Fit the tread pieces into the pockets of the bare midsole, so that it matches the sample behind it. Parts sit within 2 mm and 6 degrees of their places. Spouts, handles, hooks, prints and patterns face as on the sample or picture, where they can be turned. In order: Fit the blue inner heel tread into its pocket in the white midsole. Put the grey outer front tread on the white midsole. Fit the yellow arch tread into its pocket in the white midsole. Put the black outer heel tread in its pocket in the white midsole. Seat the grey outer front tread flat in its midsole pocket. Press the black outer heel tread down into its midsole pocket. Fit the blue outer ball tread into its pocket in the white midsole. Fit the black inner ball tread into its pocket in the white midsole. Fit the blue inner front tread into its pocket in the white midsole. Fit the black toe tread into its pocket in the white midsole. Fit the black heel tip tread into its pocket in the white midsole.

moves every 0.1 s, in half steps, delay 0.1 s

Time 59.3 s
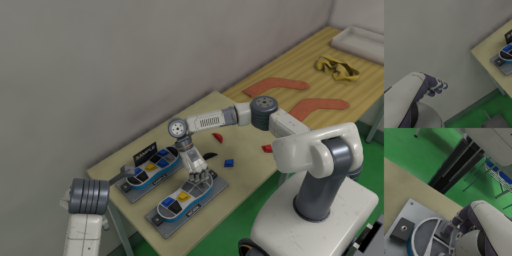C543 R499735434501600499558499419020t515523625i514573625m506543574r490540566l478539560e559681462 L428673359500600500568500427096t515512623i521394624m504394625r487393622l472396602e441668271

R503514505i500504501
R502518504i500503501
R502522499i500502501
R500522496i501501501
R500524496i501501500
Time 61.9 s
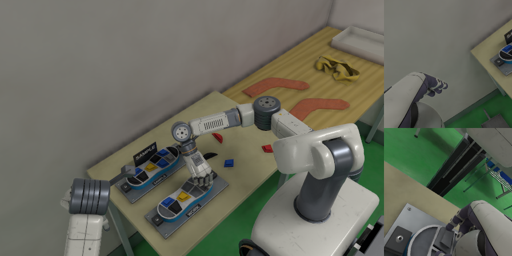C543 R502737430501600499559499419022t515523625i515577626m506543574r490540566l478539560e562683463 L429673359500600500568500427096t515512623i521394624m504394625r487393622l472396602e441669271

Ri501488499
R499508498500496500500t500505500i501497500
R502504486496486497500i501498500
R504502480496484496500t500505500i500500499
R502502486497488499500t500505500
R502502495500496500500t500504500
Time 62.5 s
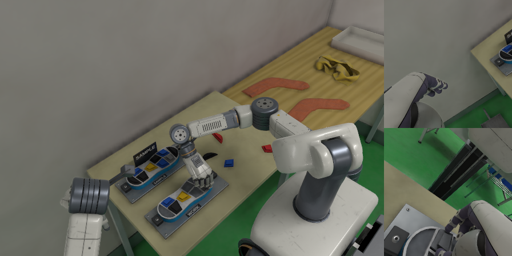C543 R503738427503600496565495424016t515528625i515574625m506543574r490540566l478539560e559683462 L428673360500600500568500427096t515512623i521394624m504394625r487393622l472396602e441669271

Rt499503499i500495500
Rt500508497i501490499m500500498r500500498l501501498
Rt501513496i502487498m501500497r500500497l501501497
Ri501490498m501500497
Rt501513496i501491498m500500497r500500497l501500498
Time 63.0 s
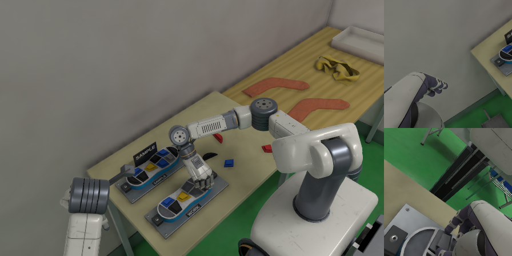C543 R503738427503600497565496424012t516529624i516569625m506543571r490540564l479540557e559683462 L428673360500600500568500427096t515512623i521394624m504394625r487393622l472396602e441669271

Rm500500497r500500497l500500498
Rm500500497l500500498
Rm500500497r500500497l500500498
R501500497
R500494500501500502500m500500497r500501497l500501498
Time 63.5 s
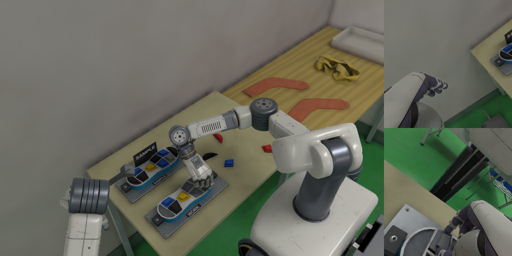C543 R503738427503600497565496424012t516529624i516568625m506543566r491540559l479540554e559683462 L428673360500600500568500427096t515512623i521394624m504394625r487393622l472396602e441669271

R500486500504502503500
R498478501504502504500
R498478501504502504500t500508498i500494499m500501498r499501498l500501498
R499488503504502503500t500504500i500498500r499501499l500501499
R501496502m500501500
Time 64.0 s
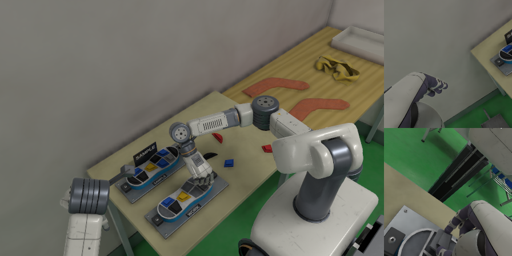C543 R502734427500600500564500423011t516531624i515570625m506544563r490541557l478541551e560681463 L428673359500600500568500427096t515512623i521394624m504394625r487393622l472396602e441669271

Rm500500502r500501501l500500501
Rt500505499i500496499
Ri500495499m500500502r500500502l501499501
R498506501499498498500
R497514504498492496500e487502493
R496520504498492496500e485502492
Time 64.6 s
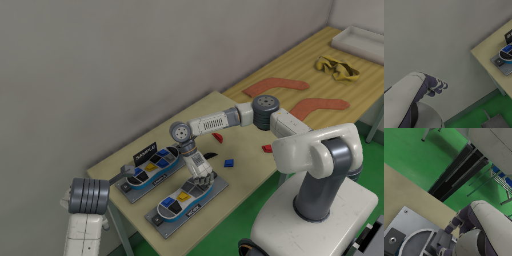C543 R502735427501600500565499424010t515532624i515569625m506544566r490542559l479541553e560681462 L429673360500600500568500427096t515512623i521394624m504394625r487393622l472396602e441669271

R497518504
R500518500
R500516500
R500514500t501506498i501495499
Rt501507498i501494499m500500499r500501499
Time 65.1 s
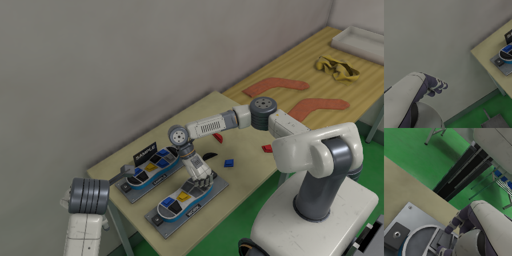C543 R502738428502600499567498426010t515531624i515569625m506544566r490542559l479541553e559682462 L429673359500600500568500427096t515512623i521394624m504394625r487393622l472396602e441668271

Rt501509498i501493499r500501498l500501499
Rt500510497i501491498m500500498
Rt500511497i501490498l500501499
Rt500512497i501489498
R501504497t500507498i501492499m500500502r500500501l501499501
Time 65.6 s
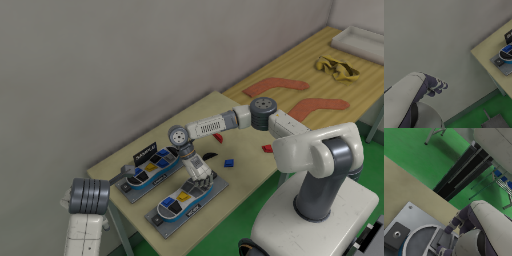C543 R502738428502600499567498426010t516531624i515569625m506544564r490543557l478542552e558682462 L429673359500600500568500427096t515512623i521394624m504394625r487393622l472396602e441668271

R503498496t500498500i500498500m500500506r500499502l501497503
R503486496t500493500i500502500r500499505l501497505
R503476496497500499500t499492500m500500504r500499504l500499506
R507478492496498497500i499503500m500500502
R512490485495500498500t500497500m500500502r500500502
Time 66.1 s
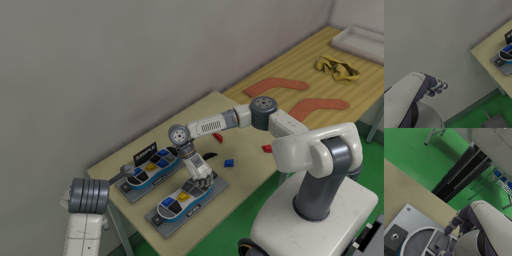C543 R503735427502600498567497426018t515524624i515570625m507544570r490541562l479539557e559681462 L428673360500600500568500427096t515512623i521394624m504394625r487393622l472396602e441668271

R519500479496500497500m500500502r500500502l500500502
R521506476496500497500m500500502r500500502
R516510483t500501500i500499500m500500502r500500502
R507512492e505504502
R500514500m500500502r500499501
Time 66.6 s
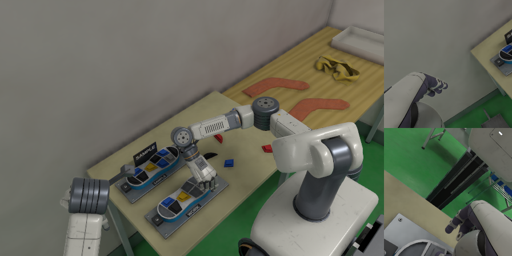C543 R507736422504600496567494426020t515522624i515571625m507544573r490541565l478539560e561683463 L429673360500600500568500427096t515512623i521394624m504394625r487393622l472396602e441668271

R500518500r500499501
R500520500
hold
hold
R500500500
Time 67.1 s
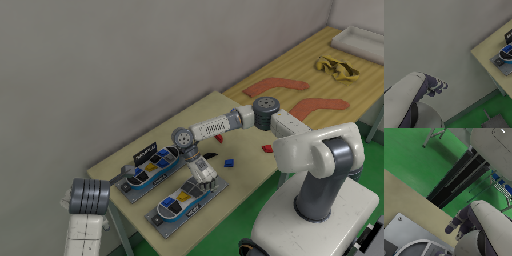C543 R506736422503600497567496426019t516523624i515570625m507544574r490540566l478539560e561683463 L429673359500600500568500427096t515512623i521394624m504394625r487393622l472396602e441668271

R498482496
R487468488t499501501
R475464477e471478488
R455476460e452482475
R439490446e436490463
